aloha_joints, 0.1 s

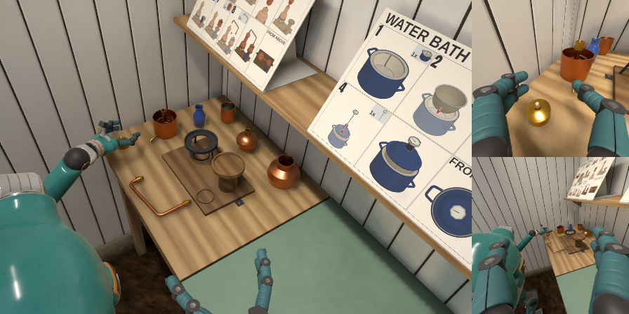R joints 49 60 51 129 -46 77 -87, 311 -222 415, 21 98 -6, 97 -22 -10, 126, tips 0 -75 146, 12 74 147, -12 74 147. L joints 4 21 40 135 10 -53 109, 416 561 76, 82 51 -26, 52 -85 -6, 69, tips 0 44 145, 12 -43 146, -12 -43 146. Torso joints 377. Base. Camera 149 -467 966, 42 57 -71, 83 -55 5
[0.077, 0.368, 0.700, 2.365, 0.176, -0.917, 1.907, 0.55, 0.000, 0.044, 0.145, 0.012, -0.043, 0.146, -0.012, -0.043, 0.146, 0.852, 1.049, 0.887, 2.251, -0.809, 1.347, -1.526, 1.00, 0.000, -0.075, 0.146, 0.012, 0.074, 0.147, -0.012, 0.074, 0.147, 0.377, 0.000, 0.000, 0.000]

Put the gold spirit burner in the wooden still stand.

[0.066, 0.287, 0.686, 2.376, 0.090, -0.875, 1.898, 0.55, 0.000, 0.044, 0.146, 0.012, -0.043, 0.146, -0.012, -0.043, 0.146, 0.851, 1.049, 0.887, 2.251, -0.809, 1.347, -1.526, 1.00, 0.000, -0.075, 0.146, 0.012, 0.074, 0.147, -0.012, 0.074, 0.147, 0.377, 0.000, 0.000, 0.000]
